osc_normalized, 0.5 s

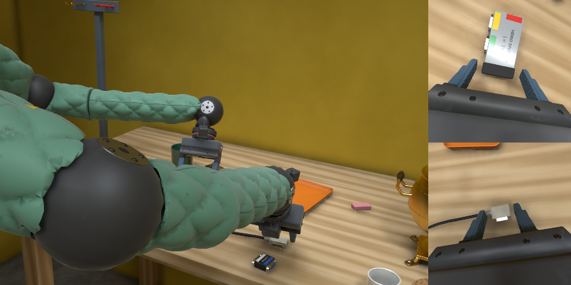R 892 135 34, 30 54 -79, 87 -49 0, 54. L 734 419 40, -21 -45 -87, -91 42 0, 84. Camera 590 -733 553, 16 93 -32, 99 -15 4

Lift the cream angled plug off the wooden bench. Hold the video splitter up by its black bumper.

[0.002, 0.000, -0.051, 0.000, 0.000, 0.000, 0.03, 0.004, -0.001, -0.123, 0.000, 0.000, 0.000, -0.53]
